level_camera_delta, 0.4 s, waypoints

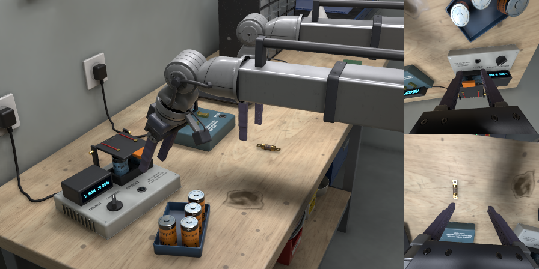R 102 510 977, 0 100 0, -49 0 -87, 80. L -116 486 796, -34 90 28, -62 0 -78, 44. Camera 597, -2 47 88, 100 3 0

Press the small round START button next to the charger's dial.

R500500500 L479500490500500500456
